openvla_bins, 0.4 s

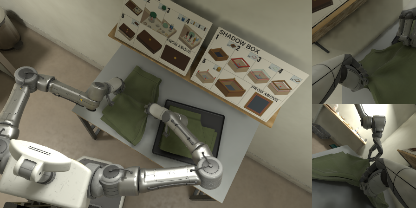R -34 50 1506, -24 7 97, -79 -59 -16, 0, tips 18 48 131, 24 63 136, 7 61 134, -11 57 131. L -209 -72 1516, -3 29 96, -65 72 -24, 0, tips 18 -49 132, 25 -62 136, 6 -61 135, -11 -55 131. Base. Camera 2322, 8 -34 -94

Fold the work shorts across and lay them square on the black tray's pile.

130 124 117 136 122 131 0 128 128 128 128 128 128 128 128 128 128 128 128 128 127 125 130 128 128 0 128 128 128 128 128 128 128 128 128 128 128 128 128 128 128
